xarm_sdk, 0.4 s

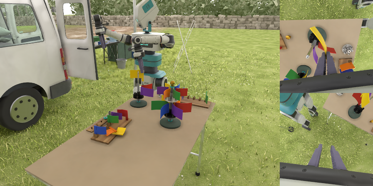R 479 -246 1217, -6 19 -98, 95 32 0, 31. L 567 207 1059, -3 19 -98, -99 -10 1, 5. Base. Camera 2004 965 1527, -81 -44 -38, -48 88 -1
right.set_servo_cartesian([478.8, -245.9, 1216.9, 179.8, -11.4, 108.4])
right.set_gripper_position(209)
left.set_servo_cartesian([567.3, 206.6, 1058.6, 179.5, 10.8, -84.3])
left.set_gripper_position(33)
base.move(0.0, 0.0, 0.0)

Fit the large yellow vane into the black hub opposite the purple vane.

right.set_servo_cartesian([478.7, -245.9, 1216.9, 179.8, -11.5, 108.4])
left.set_servo_cartesian([610.3, 156.6, 1002.4, 180.0, 10.3, -100.3])
left.set_gripper_position(0)
